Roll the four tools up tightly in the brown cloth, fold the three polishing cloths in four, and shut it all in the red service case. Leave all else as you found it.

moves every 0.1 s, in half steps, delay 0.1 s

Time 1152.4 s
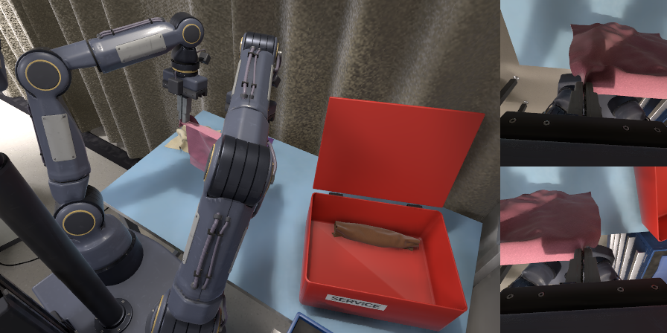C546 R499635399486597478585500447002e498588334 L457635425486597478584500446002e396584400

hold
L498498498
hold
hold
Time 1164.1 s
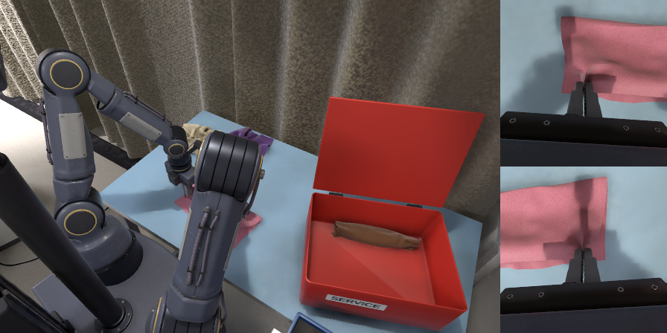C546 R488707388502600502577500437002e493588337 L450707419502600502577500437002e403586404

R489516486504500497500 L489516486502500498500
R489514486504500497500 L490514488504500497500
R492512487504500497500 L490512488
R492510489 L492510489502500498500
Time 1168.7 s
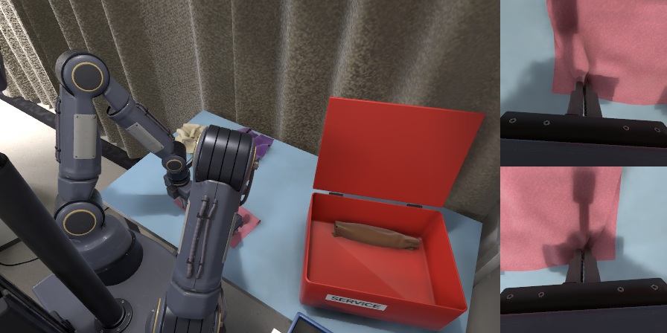C546 R483716385500600501577500436002e492591344 L448716414500600500577500436002e411589407

R505498493500500500508 L492498503500500500508
R507498493 L492498503
R505500493500500500503 L492500503500500500503
R505500493 L492502503
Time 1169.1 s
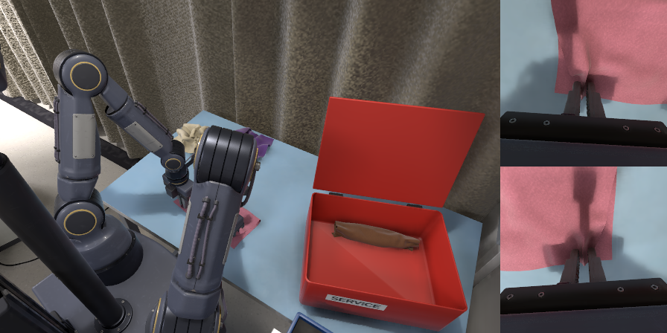C546 R485716384500600500577500436011e493591343 L447716415500600500577500436014e410589408

R507502493500500500510 L493502505502500500506
R507502493 L493500505
R507500493500500498505 L492500503500500500505
R507500493 L492502503
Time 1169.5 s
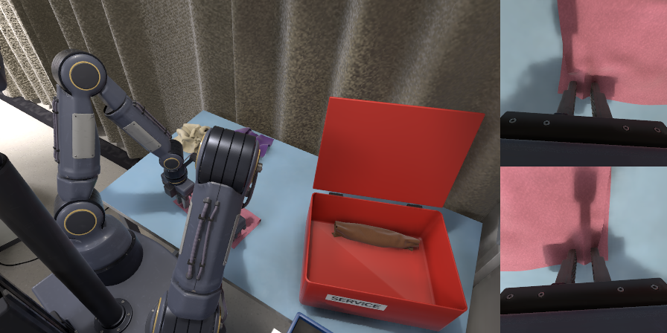C546 R486717383500600500577500436026e493591342 L446717416500600500577500436025e409589408

R505500493500500500505 L492502503500500500506
R507500493 L491500506
R505500493
hold
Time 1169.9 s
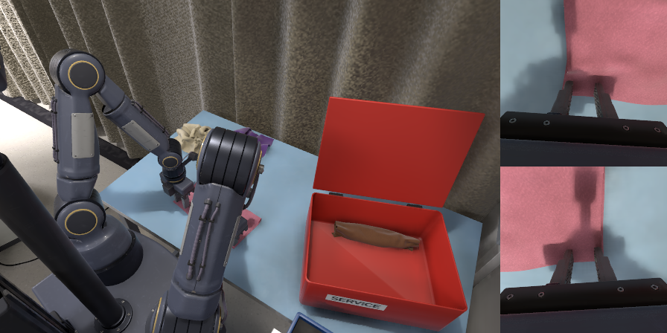C546 R487717382500600500577500436031e494591342 L444716417500600500577500436031e408589408

hold
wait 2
R500496498500500500503 L498496500500500500503
R499492496500500500505 L498492500500500500505
R499484496 L500484500
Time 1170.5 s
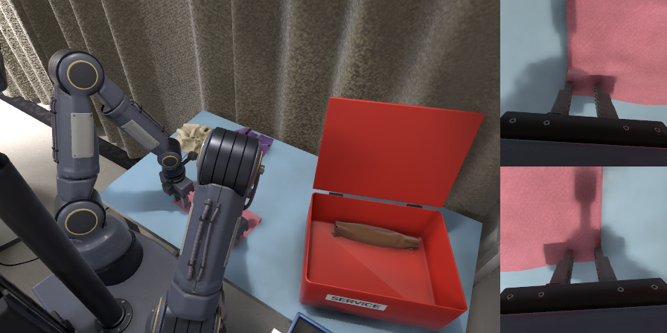C546 R487716381500600500577500436031e494590341 L444716417500600500577500436031e407589408

R499478496500500500510 L504478497500500500509
R499474496 L512474498
R499474494500500500505 L520474499500500502505
R501478492 L535478500
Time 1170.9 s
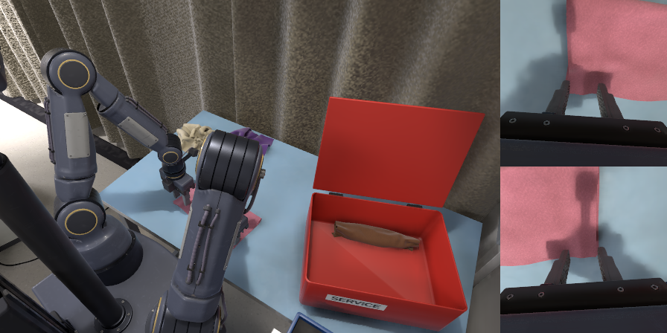C546 R487711381500600500577500436046e494588336 L446711417500600500577500436045e404588406

R502482489500498500505 L546484498500500500505
R502486489 L556490496
R502488487500500500504 L562492497502500500505
R502490487 L568494496
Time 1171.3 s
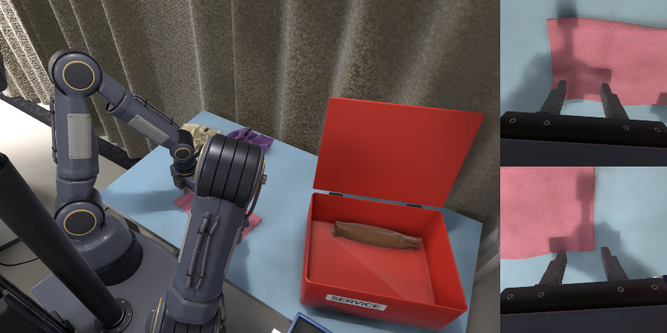C546 R488708379500600500577500437055e495587332 L457709417499600500577501436055e410589406

R502490487 L568494496
R502492487 L564496497
R502492487 L559498498
R500494490 L555502499
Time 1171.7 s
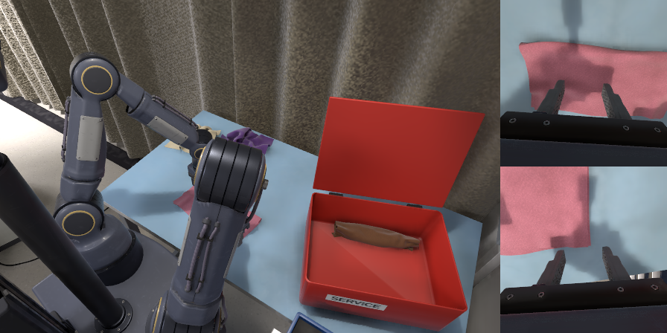C546 R488707377500600500577500436055e495586329 L471708417499600501577501436055e419591407

R501496492 L547508500
R499498494 L536514500
L527516501
L516518501
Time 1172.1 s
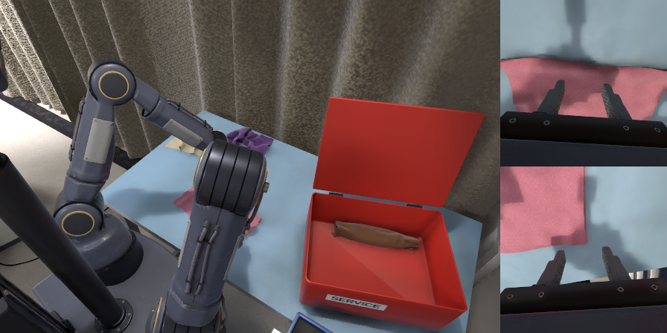C546 R488706376500600500577500436055e495585328 L478710417499600501577501436055e425594408

R498498498 L508518501
L504516499
L502512500
L500510500
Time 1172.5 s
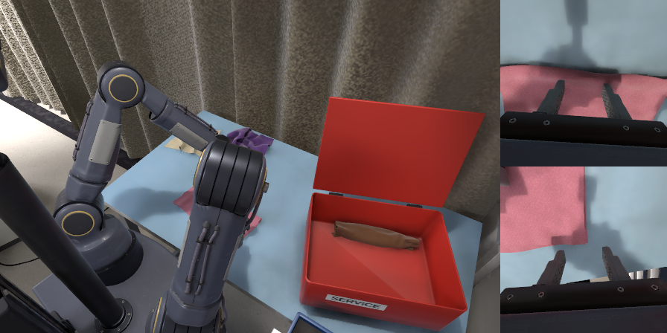C546 R488706376500600500577500436055e495585328 L481714418499600501577501436055e430597409

L498506498
L498502498
hold
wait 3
L500502498498498498500
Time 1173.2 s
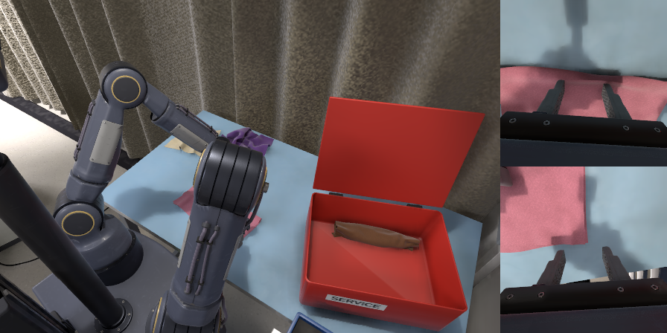C546 R488706376500600500577500436055e495585328 L480715418499600501577501436055e430597409

hold
L498502500
hold
hold
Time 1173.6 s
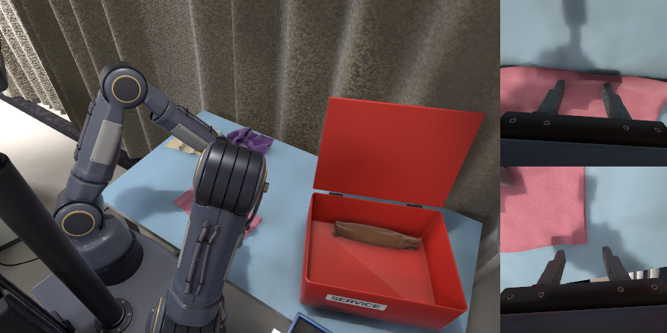C546 R488706376500600500577500436055e495585328 L480716418500600499578500437055e430598410

hold
L500500498
L500502498
L500504498
L498506500
hold
L498502498
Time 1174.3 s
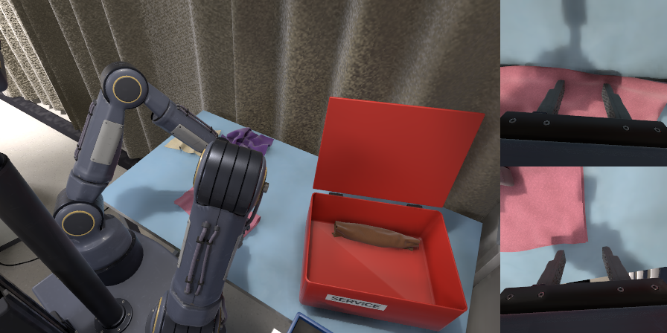C546 R488706376500600500577500436055e495585328 L481717418500600500578500437055e431598410

L500504498
hold
hold
hold
L498504498500500500496
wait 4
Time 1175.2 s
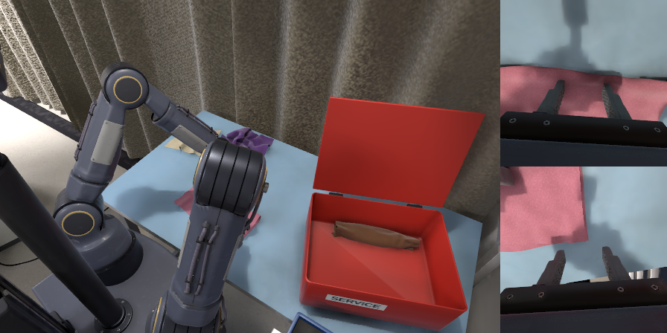C546 R488706375500600500577500436055e495585328 L481717418500600500578500437052e431598410

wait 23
L498506498
hold
L498504498
hold
hold
hold
hold
hold
hold
hold
hold
hold
hold
hold
hold
hold
hold
hold
hold
hold
hold
hold
L498504498500500500495
hold
hold
hold
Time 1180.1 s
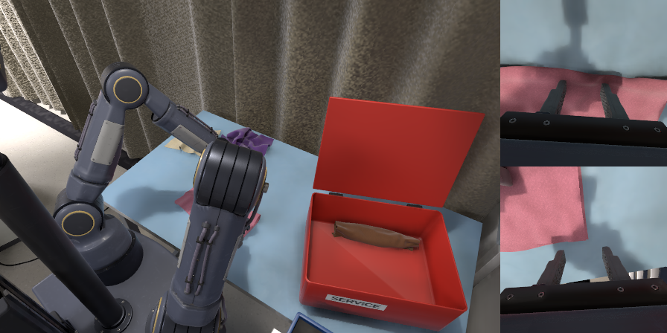C546 R488706376500600500577500436055e495585328 L481717418500600500578500437047e431598410

L498506498500500500495
hold
L498504498
hold
L498504498498500500495
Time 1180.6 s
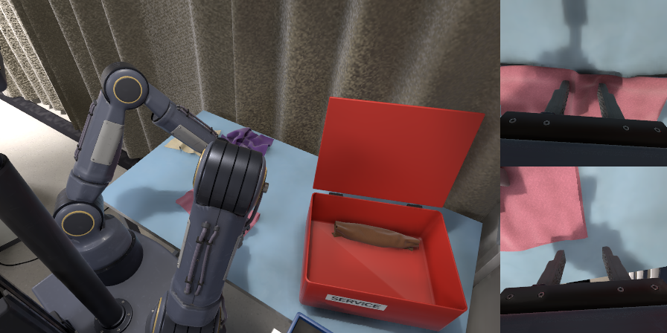C546 R488706376500600500577500436055e495585328 L481717418500600500578500437042e431598410

hold
hold
hold
L498504498500500500495
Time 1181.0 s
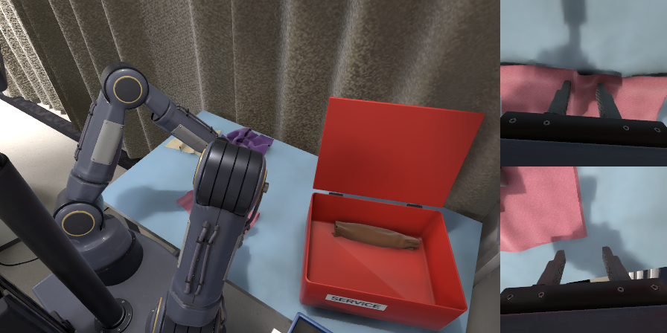C546 R488706376500600500577500436055e495585328 L481717418500600499578500437037e431598410

hold
hold
hold
L500504498500500500495
hold
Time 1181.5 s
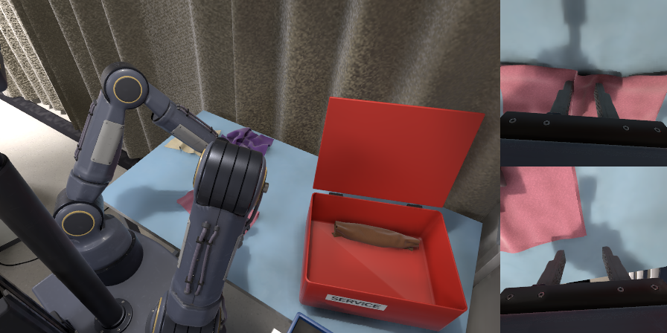C546 R488706376500600500577500436055e495585328 L480717418500600500578500437028e431598410

hold
hold
L498504498500500500496
hold
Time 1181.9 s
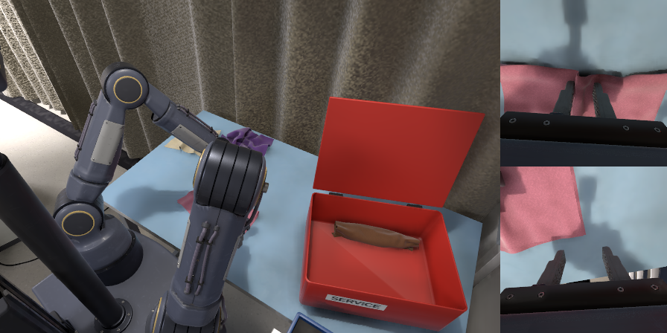C546 R488706376500600500577500436055e495585328 L481717418500600500578500437024e431598410

L498504498500500500497
hold
L497506496500500500497
hold
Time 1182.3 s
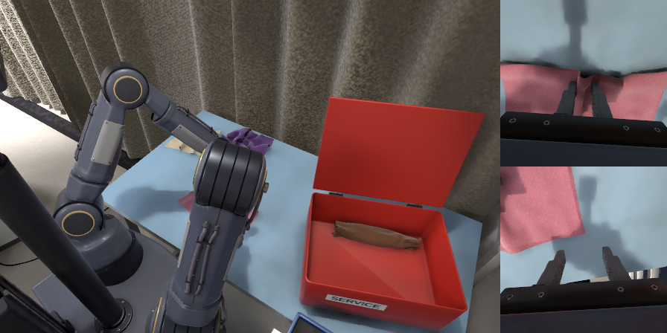C546 R488706375500600500577500436055e495585328 L481717418500600500578500437019e431598410

L498504498
hold
L498504498500500500495
hold
hold
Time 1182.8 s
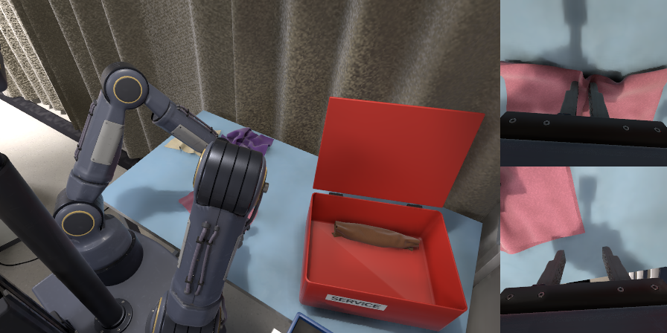C546 R488706375500600500577500436055e495585328 L481717418500600500578500437015e431598410

hold
L498504498498500500495
hold
hold
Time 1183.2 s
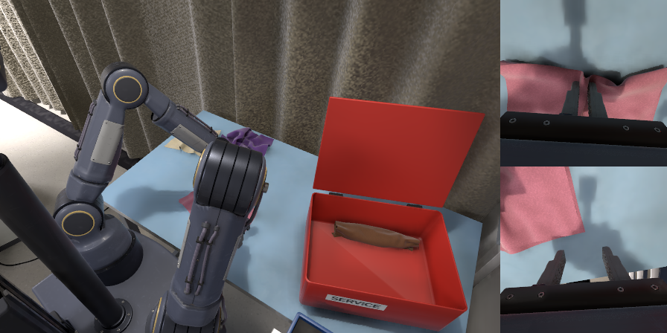C546 R488706375500600500577500436055e495585328 L481717418500600499578499437012e431598410

hold
L497504496500500500496
hold
L500504498
hold
L500504498500500502496
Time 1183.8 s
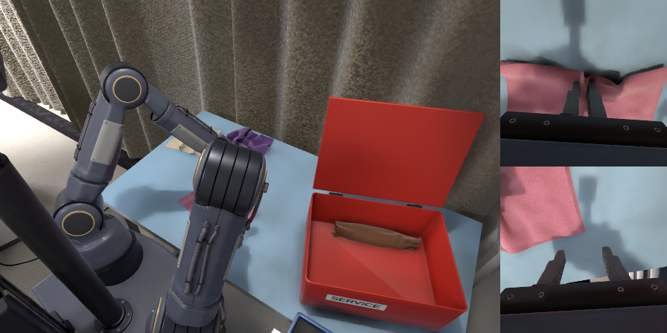C546 R488706376500600500577500436055e495585328 L481717418501600499578499437011e430598410

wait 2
L498504498
L498504498500500500497
L498504498500500500497
L498504498500500500497
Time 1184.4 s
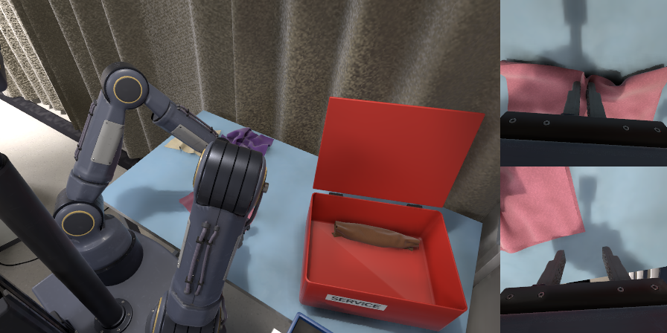C546 R488706375500600500577500436055e495585328 L481717418500600500578500437009e431598410

hold
L498504498500500500497
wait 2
L498504498496500503500
R496498501 L498502498493500505500
R494498503 L498500498486500511500
R493498505 L498498498480500516497
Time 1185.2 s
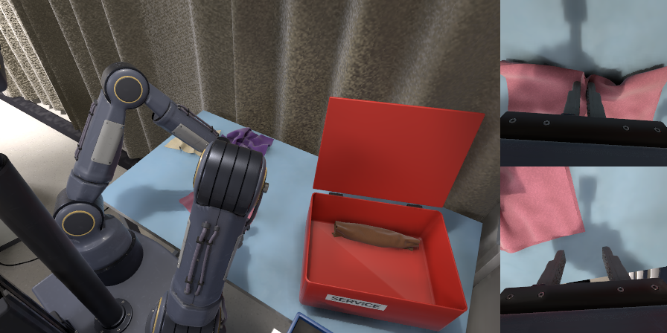C546 R488706376500600500577500436055e495585328 L480717418498600497578499437009e431600412

R492498510 L498498498477500520500
R486496515 L498496498475500521500
R479498522 L500496498475500521500
R474498527 L498498498475500521500
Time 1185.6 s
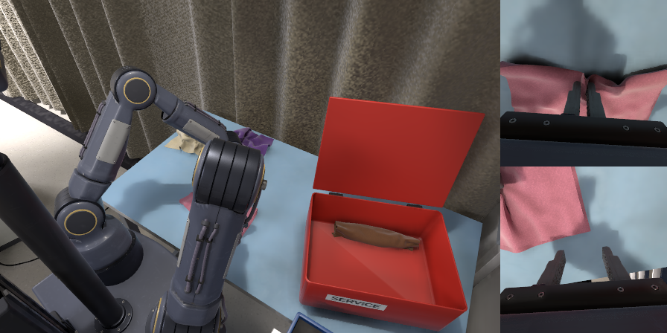C546 R486706378500600500577500436055e494586330 L480716418485597481578500437008e434606418

R473500529 L498498498475500521500
R473500529 L497498496475500521500
R471500529 L497500496480500516500
R469502532 L498500498488500510500
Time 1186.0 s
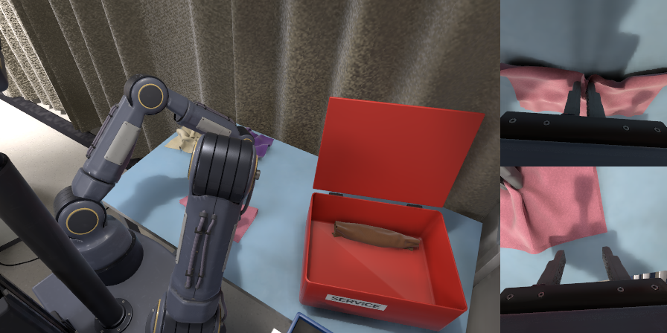C546 R481706385500600500577500436055e491587336 L481715418472589465578500437008e439614422

R465504532 L498500498493500505500
R463504535
R463504535
R465504534
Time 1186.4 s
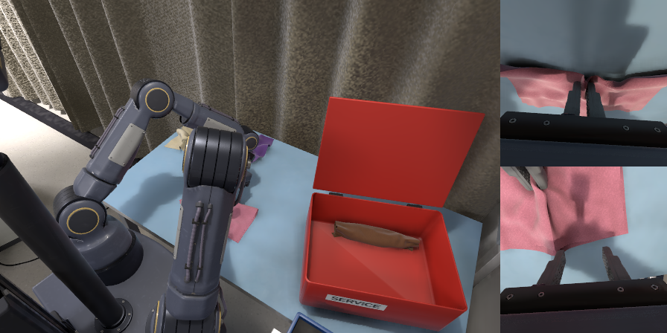C546 R474706392500600500577500436055e487589342 L481715418469587461578499437008e440615423

R467506532
R469504530
R477502520500500500500
R484502513
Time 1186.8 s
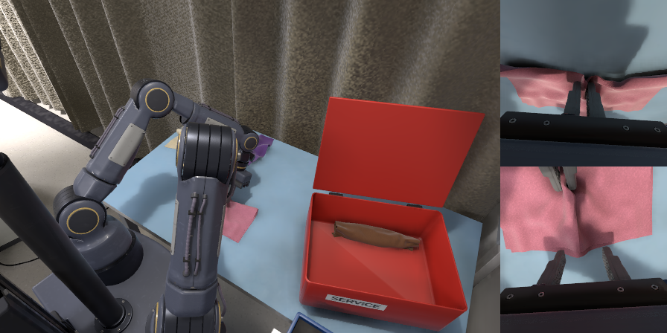C546 R467708398500600500577500436055e483591348 L481715418469587461578499437008e440615423

hold
hold
R500498500
L497502496500500502500
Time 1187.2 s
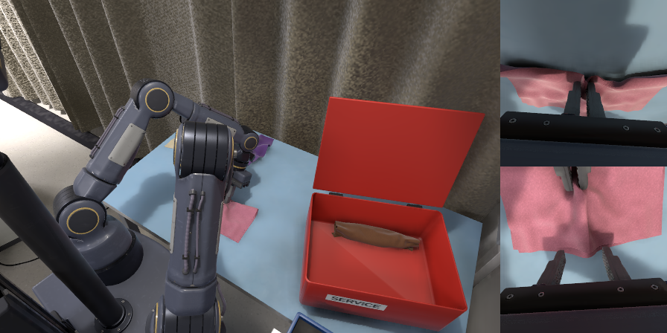C546 R466708400500600500577500436055e483592349 L481715418469587461578499437008e440615423

hold
hold
R502504498500498500500
R504510499
